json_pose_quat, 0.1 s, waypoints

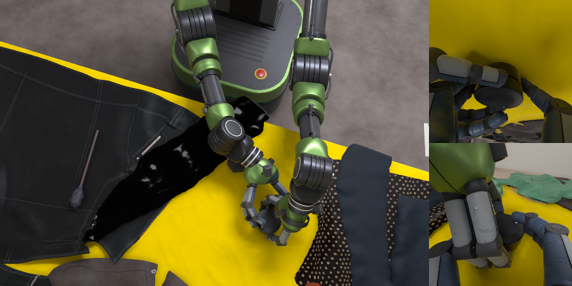R 818 309 45, 84 48 -23, 52 -84 15, 50, tips 0 -35 145, 12 25 145, -12 41 147. L 824 311 19, 11 -37 -92, 91 42 -6, 52, tips 0 35 145, 12 -34 146, -12 -34 146. Camera 1182 262 1398, -35 -10 -93, -31 95 1
{"right": {"position": [0.818, 0.309, 0.045], "rotation": [0.113, -0.739, -0.260, -0.611], "gripper": 0.050, "thumb": [0.000, -0.035, 0.145], "index": [0.012, 0.025, 0.145], "middle": [-0.012, 0.041, 0.147]}, "left": {"position": [0.824, 0.311, 0.019], "rotation": [0.147, 0.525, 0.829, -0.128], "gripper": 0.052, "thumb": [0.000, 0.035, 0.145], "index": [0.012, -0.034, 0.146], "middle": [-0.012, -0.034, 0.146]}}

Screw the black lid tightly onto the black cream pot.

{"right": {"position": [0.820, 0.309, 0.043], "rotation": [0.067, -0.757, -0.204, -0.617], "gripper": 0.035, "thumb": [0.000, -0.024, 0.143], "index": [0.012, 0.024, 0.145], "middle": [-0.012, 0.025, 0.145]}, "left": {"position": [0.823, 0.311, 0.017], "gripper": 0.038, "thumb": [0.000, 0.013, 0.139], "index": [0.012, -0.016, 0.142], "middle": [-0.012, -0.016, 0.143]}}
